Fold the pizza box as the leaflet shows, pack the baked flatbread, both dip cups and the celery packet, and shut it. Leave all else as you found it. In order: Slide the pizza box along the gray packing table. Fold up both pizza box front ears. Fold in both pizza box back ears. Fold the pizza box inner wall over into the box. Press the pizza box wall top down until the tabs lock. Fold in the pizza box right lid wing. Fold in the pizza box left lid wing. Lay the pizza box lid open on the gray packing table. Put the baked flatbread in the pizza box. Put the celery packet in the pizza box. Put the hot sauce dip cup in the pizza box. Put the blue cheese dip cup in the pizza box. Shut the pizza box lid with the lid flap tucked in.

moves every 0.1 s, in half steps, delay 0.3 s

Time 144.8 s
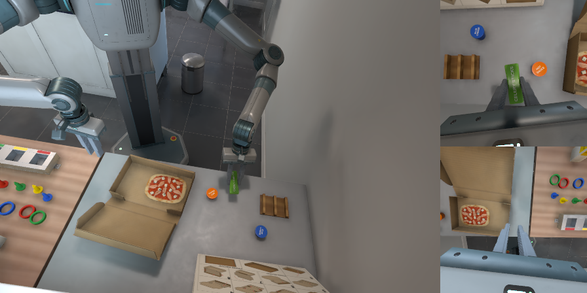C553 R413679363500600500403500524022e329600360 L542721363501595469400500496035e566630461

L348494506500512500500e460522444
L344496505500512500500e452524435
L344498505500514500500
L343498506500512500500
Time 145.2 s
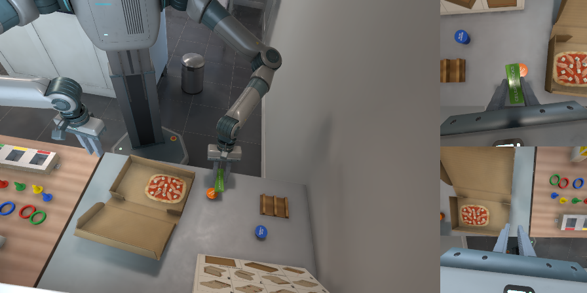C553 R413679363500600500403500524022e329600360 L524719364500595469400500500035e563632457

L344498508500514500500
L344498508502512501500
L345496506500512500500e421528428
L345496506500512500500e415526426
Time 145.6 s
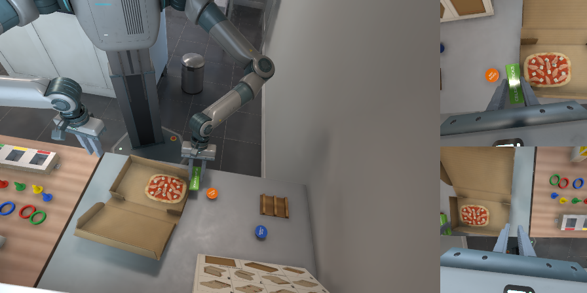C553 R413679363500600500403500524022e329600360 L499719364498595469400500507035e555637447

L345496506499512502500e409524429
L345496506499512502500
L345496506500512500500
L348498506500512500500
